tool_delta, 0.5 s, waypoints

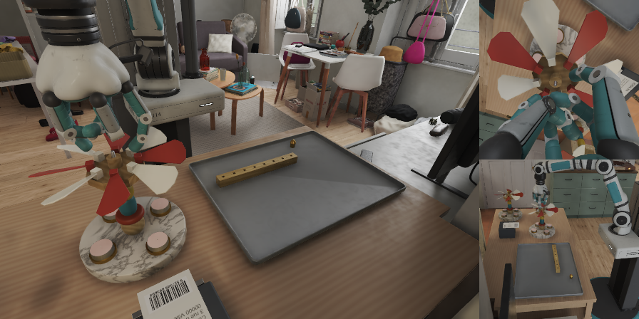R -198 206 333, 0 100 0, 4 0 -100, 25, tips 0 29 98, 36 -12 147, 5 -15 115, -4 -17 113, -37 -12 147. Base. Camera 431, 2 56 83, 100 -3 0

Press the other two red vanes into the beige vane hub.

R495499501499500555506t500499502i500500500m483498480r517499483l500500501 B500500500
